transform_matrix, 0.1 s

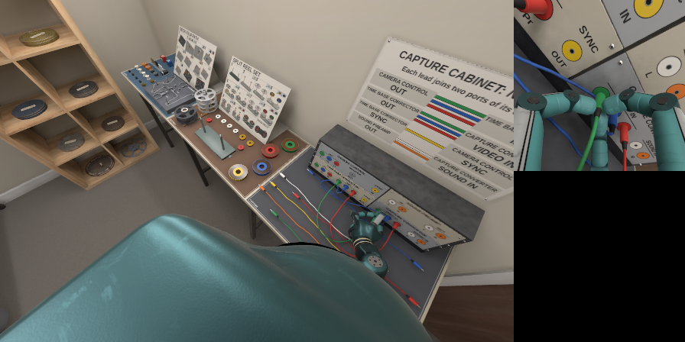R 585 -125 917, 98 -8 -17, 1 -87 49, 7, tips 0 -13 135, 11 7 136, -9 5 134. Base. Camera 77 48 1614, 40 37 -84, 68 -73 0
matrix: 0.186 0.015 0.982 0.585 0.482 -0.873 -0.078 -0.125 0.856 0.488 -0.169 0.917; gripper: 0.007; thumb: 0.000 -0.013 0.135; index: 0.011 0.007 0.136; middle: -0.009 0.005 0.134
base: 0.000 0.000 0.000

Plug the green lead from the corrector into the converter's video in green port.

matrix: 0.186 0.028 0.982 0.597 0.488 -0.870 -0.068 -0.123 0.853 0.492 -0.176 0.916; gripper: 0.006; thumb: 0.000 0.005 0.121; index: -0.013 -0.007 0.113; middle: 0.013 -0.008 0.113
